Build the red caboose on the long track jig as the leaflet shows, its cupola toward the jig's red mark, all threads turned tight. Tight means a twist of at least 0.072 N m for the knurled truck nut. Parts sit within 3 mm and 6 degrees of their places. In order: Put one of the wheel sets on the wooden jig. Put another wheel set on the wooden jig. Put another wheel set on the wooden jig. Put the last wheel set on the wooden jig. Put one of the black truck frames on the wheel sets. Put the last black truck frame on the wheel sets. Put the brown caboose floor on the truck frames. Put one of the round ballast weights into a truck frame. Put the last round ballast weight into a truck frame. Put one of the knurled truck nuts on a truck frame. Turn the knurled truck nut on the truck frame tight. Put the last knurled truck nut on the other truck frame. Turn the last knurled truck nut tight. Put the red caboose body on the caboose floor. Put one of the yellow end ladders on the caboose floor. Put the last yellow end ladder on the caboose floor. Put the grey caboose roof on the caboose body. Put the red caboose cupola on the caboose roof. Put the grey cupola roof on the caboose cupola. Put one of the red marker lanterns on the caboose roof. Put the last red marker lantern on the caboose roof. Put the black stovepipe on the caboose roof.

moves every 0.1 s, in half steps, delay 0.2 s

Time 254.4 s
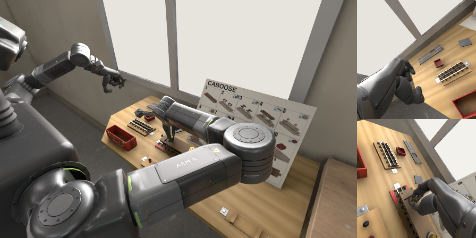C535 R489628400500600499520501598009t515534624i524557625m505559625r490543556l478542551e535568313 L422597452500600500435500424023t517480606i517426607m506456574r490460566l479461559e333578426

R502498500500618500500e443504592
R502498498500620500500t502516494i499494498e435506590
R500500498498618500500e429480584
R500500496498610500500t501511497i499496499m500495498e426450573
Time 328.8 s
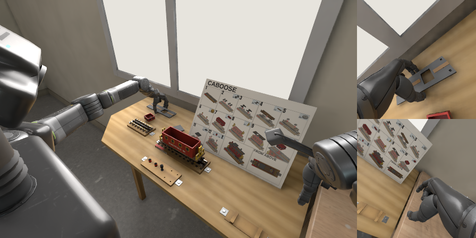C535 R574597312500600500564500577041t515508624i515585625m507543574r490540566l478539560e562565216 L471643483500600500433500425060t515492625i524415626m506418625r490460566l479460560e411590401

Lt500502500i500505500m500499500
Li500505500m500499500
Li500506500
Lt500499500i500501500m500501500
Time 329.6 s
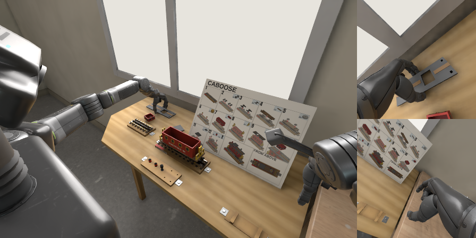C535 R574597312500600500564500577041t515508624i515585625m507543574r490540566l478539560e562565216 L471643483500600500433500425055t515491624i524422625m506422625r490460565l479460559e411590401

Lm500506499r500500497l501500498
Ll500500498
Lt500490500r500500497l500500498
L498494498m500504499r500500497l500500498
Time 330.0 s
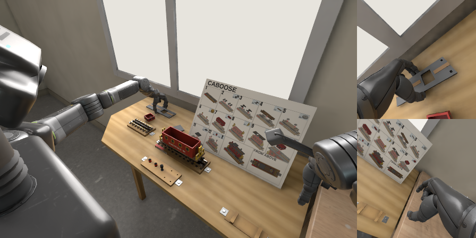C535 R574597312500600500564500577041t515508624i515585625m507543574r490540566l478539560e562565216 L471643483500600500433500425054t515492624i524423626m506423625r490460561l479460556e411590401

L498486498
L500474498r500499497l500499498
L500462498
L501458488500510500500e488478505
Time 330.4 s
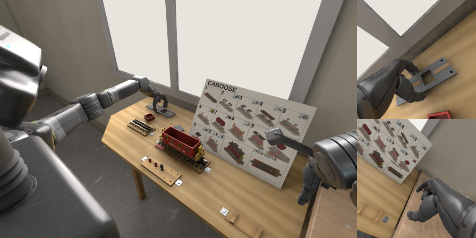C535 R574597312500600500564500577041t515508624i515585625m507543574r490540566l478539560e562565216 L471642482500600500433500425054t515492624i524423626m506423625r490460559l479460554e410590401

L506458468500530500500r500499499l500499498
L515458449500548500500
L518462437500558500500
L520462433500564500500r499499499
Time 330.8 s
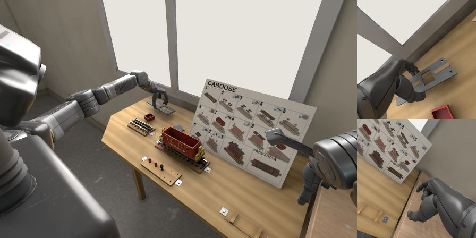C535 R574597312500600500564500577041t515508624i515585625m507543574r490540566l478539560e562565216 L473633477500600500421500439054t515492625i524423626m506423625r490459557l478459551e406586402

L520464431498566500500
L522466429498566500500
L522468429498566500500
L520468431498566500500
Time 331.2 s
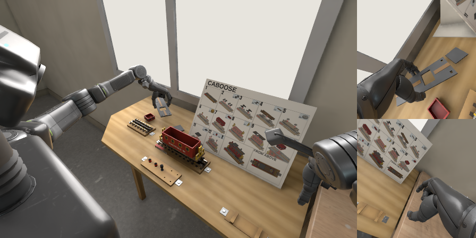C535 R574597312500600500564500577041t515508624i515585625m507543574r490540566l478539560e562565216 L477626463500600500402500480054t515492625i524423626m506423625r490458556l478459551e404586402

L522468429498568500500
L522470429498566500500e532484498
L522470431500566498500e536482500
L520472431500566500500e542482497
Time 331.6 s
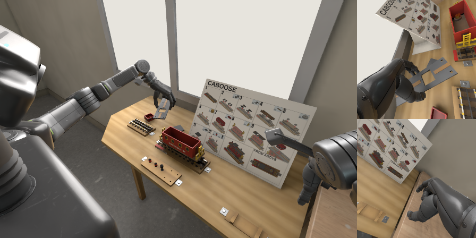C535 R574597312500600500564500577041t515508624i515585625m507543574r490540566l478539560e562565216 L481621451500600500402500521054t515492625i524423626m506423625r490458556l478459551e408584402

L520472431498566500500e548482493
L520474429498566500500
L522474431498566500500
L520476431498566500500t502490500i499505499r500499500
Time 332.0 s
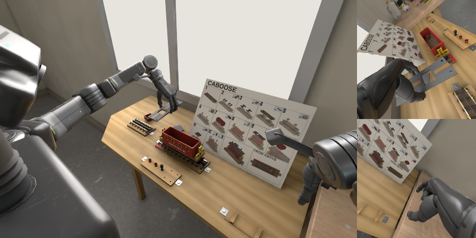C535 R574597312500600500564500577041t515508624i515585625m507543574r490540566l478539560e562565216 L486615435500600500427500568054t515492625i524423626m506423625r490458556l478459551e418580401

L520476431498564500500
L520478431500564500500
L520480429500566500500e549482485
L520482431500566500500e541464486
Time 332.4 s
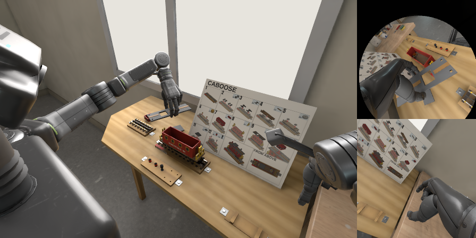C535 R574597312500600500564500577041t515508624i515585625m507543574r490540566l478539560e562565216 L490610421500600500465501594054t516492625i524423625m506423625r490457556l478459551e428578398

L518482431500564500500e535442488
L518484431500564500500t499490499e539436484
L518488433498564500500e543440475
L518494433498564500500e546444471
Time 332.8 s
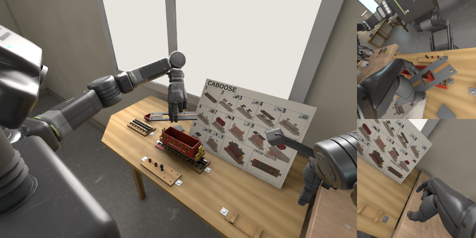C535 R574597312500600500564500577041t515508624i515585625m507543574r490540566l478539560e562565216 L495607407500600500512500599054t516492625i524423625m506423625r490457556l478459551e435568396

L518500433500564500500e544452469
L516512439500558500500e542470471
L511530451498548500500e531494478
L506536470498530500500
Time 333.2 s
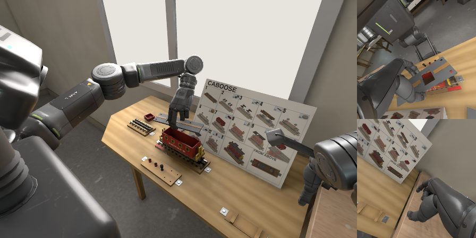C535 R574597312500600500564500577041t515508624i515585625m507543574r490540566l478539560e562565216 L499608393500600500554501584054t515492624i524423625m506423625r490457556l478459551e444558390

L501530486
L498518496
L496512500500500498500
hold
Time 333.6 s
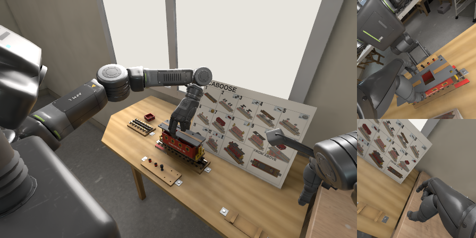C535 R574597312500600500564500577041t515508624i515585625m507543574r490540566l478539560e562565216 L500614389499600499564501576054t515492624i524423625m506423625r490457556l478459551e446561388

hold
hold
hold
hold
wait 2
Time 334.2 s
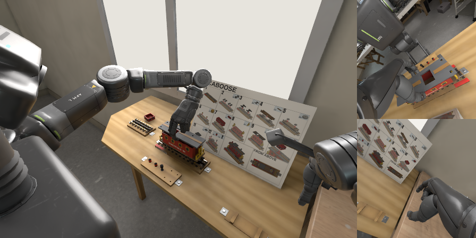C535 R574597312500600500564500577041t515508624i515585625m507543574r490540566l478539560e562565216 L500615389500600499564501576054t515492624i524423625m506423625r490457556l478459551e446561389

hold
L496498500
hold
hold
L496498500
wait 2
L498500500498500500500
L498504500496498500500
L496506500
L496508500
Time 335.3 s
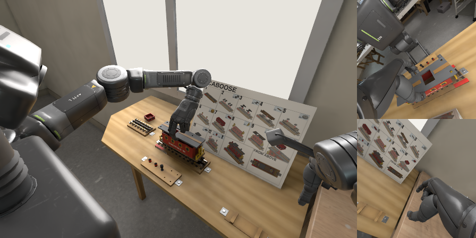C535 R574597312500600500564500577041t515508624i515585625m507543574r490540566l478539560e562565216 L500615389500600498564502576054t515492624i524423625m506423625r490457556l478459551e446562389

L496508500
L498506498
L498502498
hold
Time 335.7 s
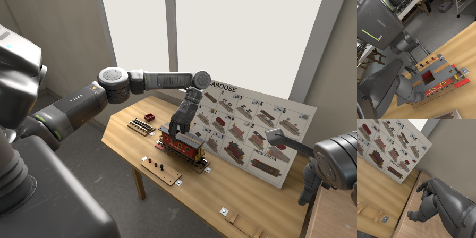C535 R574597312500600500564500577041t515508624i515585625m507543574r490540566l478539560e562565216 L500617389500600497564502577054t515492624i524423625m506423625r490457556l478459551e446563389

L496500500
hold
hold
hold
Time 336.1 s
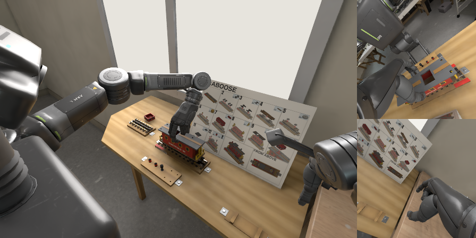C535 R574597312500600500564500577041t515508624i515585625m507543574r490540566l478539560e562565216 L500618389500600497564502577054t515492624i524423625m506423625r490457556l478459551e446563389

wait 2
L498500500500502500500t501493500i500504500
Lt500498500i500501500m500501500
Lt500501500i500499500m500499500
Lt500501500i500499500m500498500
Lt500502500i500498500m500498500
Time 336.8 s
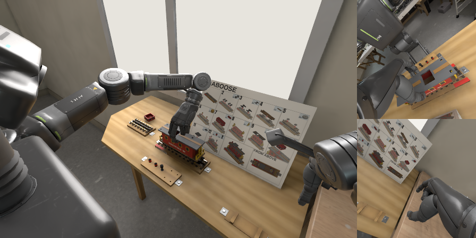C535 R574597312500600500564500577041t515508624i515585625m507543574r490540566l478539560e562565216 L500618389500600497564503576054t515492624i524422626m506422625r490457556l478459551e446563389

Lt500502500i500498500m500498500
Lt500505500i500493500m500493500r500501501l500501501
Li500490500m500491500r500500503
Lt500502500m500492500r500501504l500501504
Lt500499500r500503504
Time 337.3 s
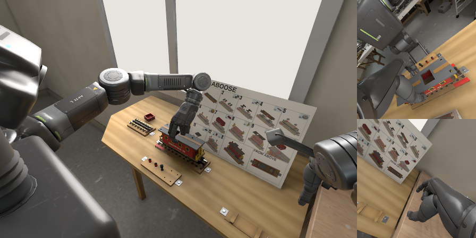C535 R574597312500600500564500577041t515508624i515585625m507543574r490540566l478539560e562565216 L500618389500600497564503576064t515496624i524417626m506417625r490458557l478459551e446563389

Lr500502506l501501506
L498492502
L500484502l500500503
L500472502r500500502l500500502
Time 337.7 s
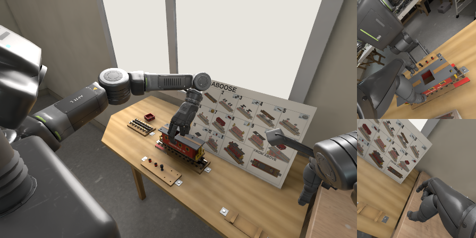C535 R574597312500600500564500577041t515508624i515585625m507543574r490540566l478539560e562565216 L500618389500600497565503576071t515496624i524411626m506411625r490460563l478460556e446563389

L498468500
L498470500e502482494
L498480500r500500501e502480492
L498488500
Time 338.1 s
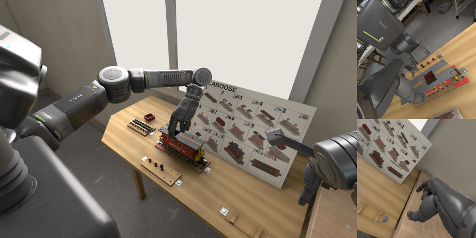C535 R574597312500600500564500577041t515508624i515585625m507543574r490540566l478539560e562565216 L501613390500600497565503576070t515496624i524411626m506411625r490460565l478461559e447562388

hold
hold
hold
hold
L489488511500480500500t500494500i500504500m500505500
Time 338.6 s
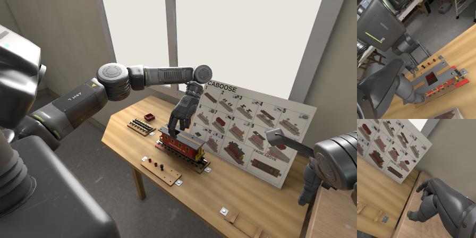C535 R574597312500600500564500577041t515508624i515585625m507543574r490540566l478539560e562565216 L501611390500600497564503576070t515496624i524411626m506411625r490460566l478461559e447559387

L481478521500458500500
L476478531500442500500i500504500m500505500
L474488536500436502500t500499500i500500499m500501500e442494528
L472496538500432502500t500494500i500503500m500503500r500500499e436494530
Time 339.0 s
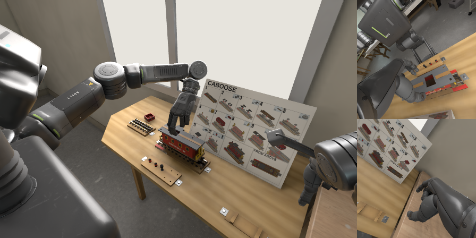C535 R574597312500600500564500577041t515508624i515585625m507543574r490540566l478539560e562565216 L499609392500600497549503587062t515491624i524414626m506415625r490460566l478461559e444559390

L474498538500430502500t500499500i500502500m500501500r501500500e430496528
L474500538500430500500t500496500i500503500m500502500r500500499l501500500e423494527
L474502536500430500500t500502500i500501500m500499500r500500501e421500525
L472504536500432502500e421512523
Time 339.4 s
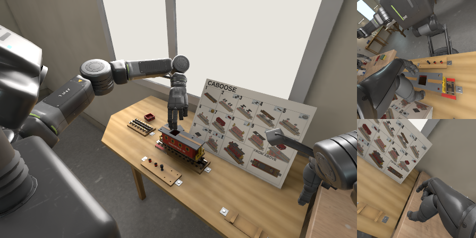C535 R574597312500600500564500577041t515508624i515585625m507543574r490540566l478539560e562565216 L493608401500600497496503600056t515488624i524417625m506417625r490460566l478461559e427557397

L472502536500432502500m500499500
L474506538502432500500
L474504538502432500500
L474506536500432500500
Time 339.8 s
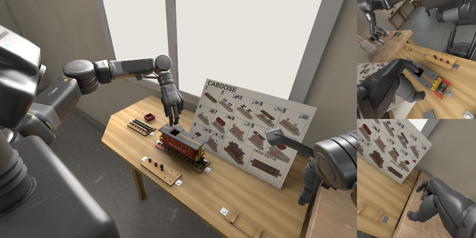C535 R574597312500600500564500577041t515508624i515585625m507543574r490540566l478539560e562565216 L489609408499600497455502589058t515489624i524417625m506417625r490460567l479461559e415559400

Re500502500 L474506536500432500500e428490498
L474508536500432502500e433482492
L474506536500432502500
L474508536500430500500
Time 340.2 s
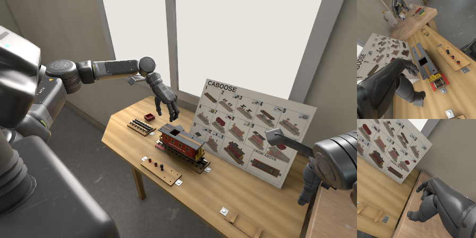C535 R574597312500600500564500577041t515508624i515585625m507543574r490540566l478539560e562565216 L484611417500600498415501553058t515490624i524417625m506417625r490460567l479461559e396557401

L474508536502430500500
L474508536502432502500
L474508536500432502500
L476510535500432500500e469490490
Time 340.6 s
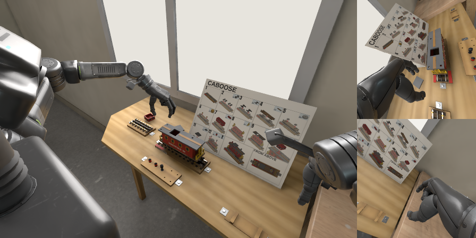C535 R574597312500600500564500577041t515508624i515585625m507543574r490540566l478539560e562565216 L479614424500600499400500506058t515490624i524417625m506417625r490460567l479461559e385555399

L476510535500432500500e470508494
L476510535500430500500e480510497
L474510536500430502500e486512499
L476512535502430502500e500500500
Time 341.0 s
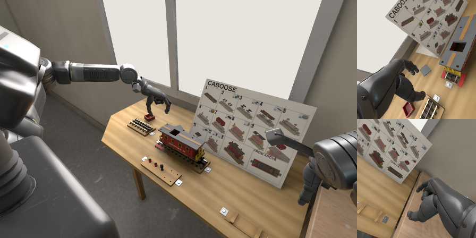C535 R574597312500600500564500577041t515508624i515585625m507543574r490540566l478539560e562565216 L474616432500600498409499459058t515490624i524417625m506417625r490460567l479461559e379555397

L476512537502430502500e506500502
L478510535502432500500e512506505
L476512535500430500500
L474514536500430500500
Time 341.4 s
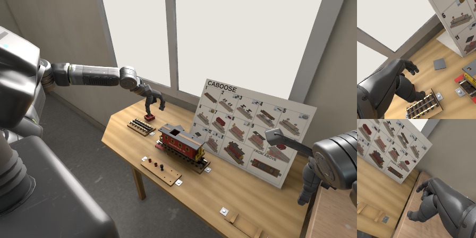C535 R574597312500600500564500577041t515508624i515585625m507543574r490540566l478539560e562565216 L469619439500600499439499421058t515490624i524417625m506417625r490460567l479461559e379556398

L474516538502430500500
L476516537502432502500
L476516535500430502500e551496509
L476516535500430500500e555498509
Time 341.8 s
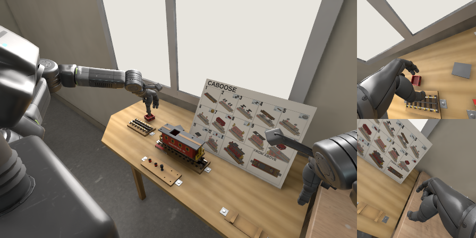C535 R574597312500600500564500577041t515508624i515585625m507543574r490540566l478539560e562565216 L464622447500600499484500401058t515490624i524417625m506417625r490460567l479461559e386556399

L476520535500430500500e557504509
L476524535500432500500e559512509
L476524535502434500500e561514508
L478532529502440502500
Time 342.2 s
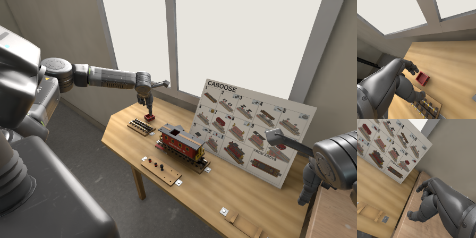C535 R574597312500600500564500577041t515508624i515585625m507543574r490540566l478539560e562565216 L460626455501600499533499406058t515490624i524417625m506417625r490460567l479461559e397557401

L481532525500452502500
L489526513500472500500
L494516504
Lr500500499
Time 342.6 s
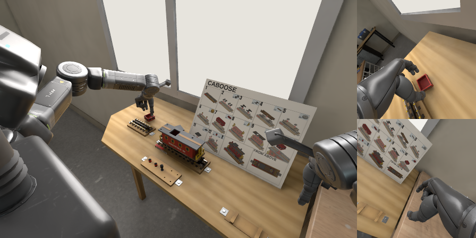C535 R574597312500600500564500577041t515508624i515585625m507543574r490540566l478539560e562565216 L456633460500600499561500421058t515490624i524417625m506417625r490460567l479461559e405561402

hold
hold
hold
hold
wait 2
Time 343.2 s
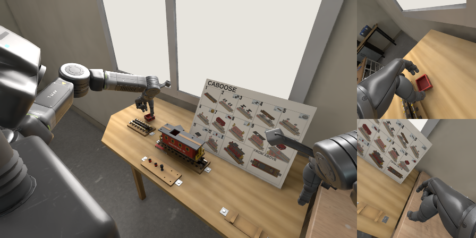C535 R574597312500600500564500577041t515508624i515585625m507543574r490540566l478539560e562565216 L456634460500600500563500422058t515490624i524417625m506417625r490460566l479461559e407562402

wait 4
L500510498
L502522498
L502530498
L502528500t500497500i500503500m500503500
L500520500t500495500i500505500m500505500
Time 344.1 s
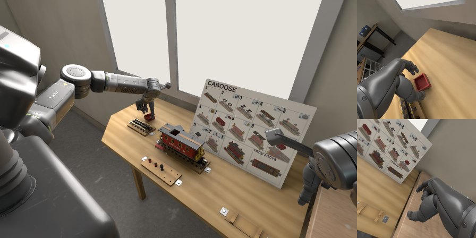C535 R574597312500600500564500577041t515508624i515585625m507543574r490540566l478539560e562565216 L457638460500600500563500422058t515490624i524417625m506417625r490460566l479461559e408564402

L498510500t500495500i500505500m500505500
L498502498t500495500i500505500m500505500
L498500498t500496500i500505500m500505500
Lt500496500i500505500m500505500
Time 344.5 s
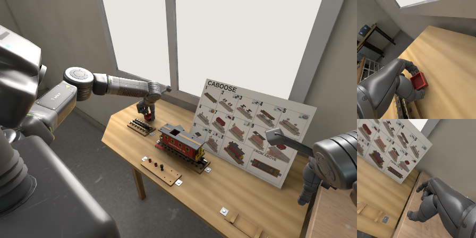C535 R574597312500600500564500577041t515508624i515585625m507543574r490540566l478539560e562565216 L457641460500600500563500422049t515485624i524422625m506421625r490460566l479461559e408566402

Lt500496500i500505500m500505500
Lt500501500i500501500m500505500
Lt500497500i500501500m500501500
Lt501491499i499503500m500503499r500500498l500500499
Lt501484498i499506499m500505498r500500497l500500497
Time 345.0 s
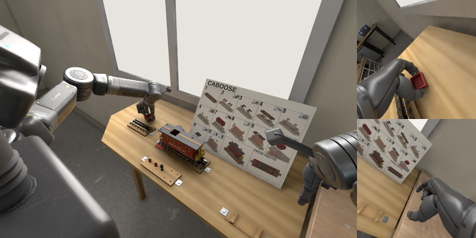C535 R574597312500600500564500577041t515508624i515585625m507543574r490540566l478539560e562565216 L457641460500600500563500422042t515484625i524427626m506427626r490460566l479461559e408566402

Lt501485497i499507498
Lt501484497i499509498m500508498r500500497
Lr500500497l501499498
Ll501499498
Lr500500497l501499498
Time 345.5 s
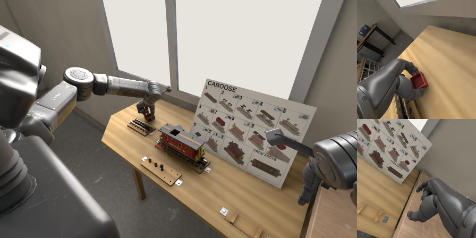C535 R574597312500600500564500577041t515508624i515585625m507543574r490540566l478539560e562565216 L457641460500600500563500422039t515481624i523427625m506427625r490460563l479461556e408566402

Lt500485497l500500498
Lr500499497l500500498
hold
Ll500499498
L498494498
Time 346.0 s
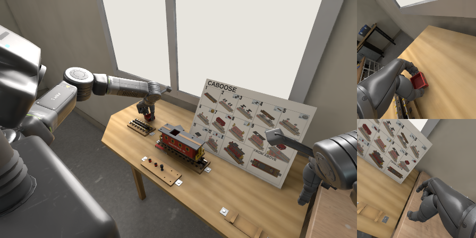C535 R574597312500600500564500577041t515508624i515585625m507543574r490540566l478539560e562565216 L457641460500600500563500422039t515481624i523427625m506427625r490460558l479460553e408566402

L498484498t501485497i500508499r499499499
L498474500
L498466500
L504452492500504500500r500499499e496468496
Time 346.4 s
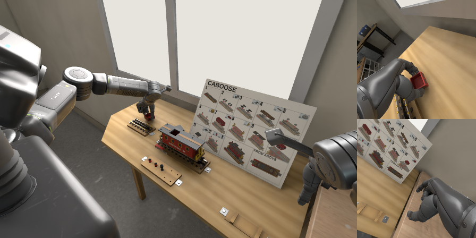C535 R574597312500600500564500577041t515508624i515585625m507543574r490540566l478539560e562565216 L457639460500600500563500422039t515481624i524427626m507427626r490459557l478459551e408565402

L511432477500512500500e484460495
L523422457500524500500e475454491
L534424438500538500500e469456492
L543434421500548500500e467458490
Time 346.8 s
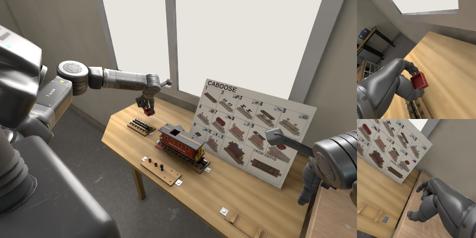C535 R574597312500600500564500577041t515508624i515585625m507543574r490540566l478539560e562565216 L459627456500600500556500417039t515481624i524427626m507427626r490458556l478459551e404558401

L549442413500552500500e471464490
L553450409500556500500e479472491
L553456407500556500500e485474491
L552462405500558500500e491474490
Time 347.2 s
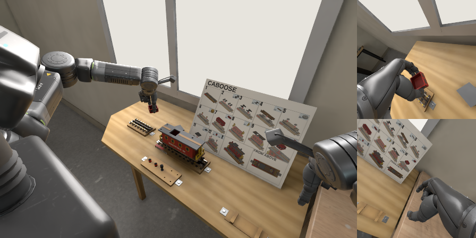C535 R574597312500600500564500577041t515508624i515585625m507543574r490540566l478539560e562565216 L468616441500600501528501404039t515481624i524427626m507427626r490458556l478459551e400551400

L554466405498558500500
L556470404498560500500
L556476402500560500500
L554482403500560500500e516486495
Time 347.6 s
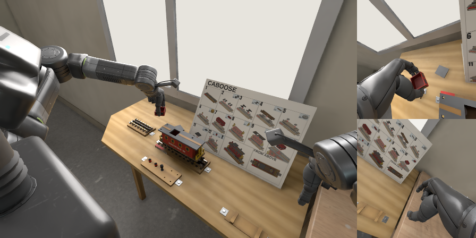C535 R574597312500600500564500577041t515508624i515585625m507543574r490540566l478539560e562565216 L481608419500600501482501402039t515481624i524427626m507427626r490458556l478459551e398546398

L554490405500558500500t502485497r500499499e522484495
L547502417498552500500e524496499
L534516436498540500500
L520524463498524500500
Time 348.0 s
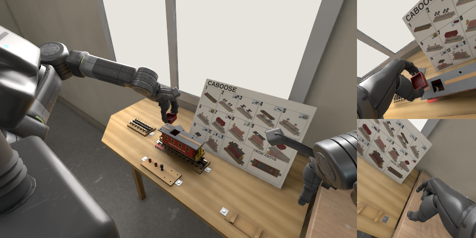C535 R574597312500600500564500577041t515508624i515585625m507543574r490540566l478539560e562565216 L492606400499600501444501417039t515481624i524427626m507427626r490457556l478459551e402543397

L507526484
L500518498
L496512502
L496506502
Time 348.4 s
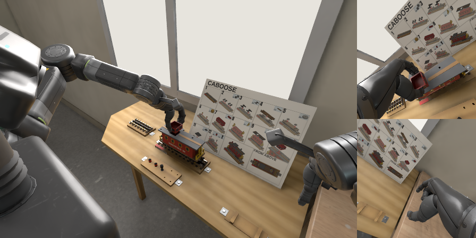C535 R574597312500600500564500577041t515508624i515585625m507543574r490540566l478539560e562565216 L495611395499600501435500424039t515481624i524427626m507427626r490457556l478459551e404545398

L496502500
hold
hold
hold
hold
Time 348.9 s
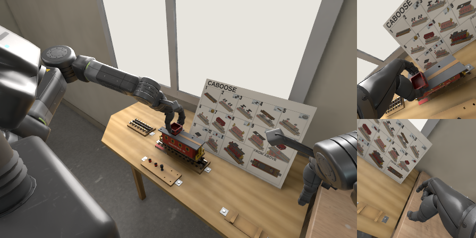C535 R574597312500600500564500577041t515508624i515585625m507543574r490540566l478539560e562565216 L495612395499600501436500424039t515481624i524427626m507427626r490457556l478459551e404546398

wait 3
L498500500
L496504502500500498500
L496506502
L496508500
L498508498
L498506498
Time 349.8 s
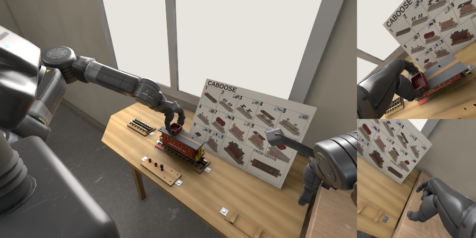C535 R574597312500600500564500577041t515508624i515585625m507543574r490540566l478539560e562565216 L495613396500600501436501424039t515481624i524427626m507427626r490457556l478459551e404547398

L498502500
L498500500
L498500500
hold
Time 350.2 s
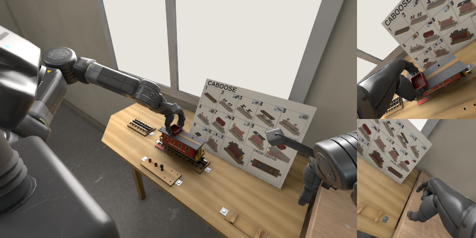C535 R574597312500600500564500577041t515508624i515585625m507543574r490540566l478539560e562565216 L495615395500600501436500424039t515481624i524427626m507427626r490457556l478459551e404548399

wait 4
L498500500t501488498i499506499m499506498
Lt500496500i500502500m500502500
Lt500501500i500499500m500499500
Lt500501500i500499500
